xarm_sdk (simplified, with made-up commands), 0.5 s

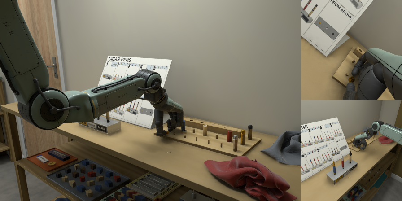R 621 202 9, 2 0 -100, 89 45 2, 12, tips 22 34 129, 24 78 131, 8 52 89, -13 48 80. Camera 134 -702 414, 41 88 -26, 90 -43 -4
arm.set_servo_cartesian([621.4, 202.0, 9.1, 178.8, 0.5, 116.7])
arm.set_gripper_position(86)
arm.move_thumb(22.4, 34.5, 128.8)
arm.move_index(23.6, 78.5, 130.8)
arm.move_middle(7.8, 52.0, 89.5)
arm.move_ring(-13.3, 48.4, 79.6)

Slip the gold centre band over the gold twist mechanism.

arm.set_servo_cartesian([621.4, 201.8, 9.2, 178.8, 0.5, 116.7])
arm.set_gripper_position(15)
arm.move_thumb(22.4, 39.5, 128.9)
arm.move_index(24.6, 69.9, 131.0)
arm.move_middle(7.8, 52.1, 89.6)
arm.move_ring(-13.3, 48.4, 79.7)
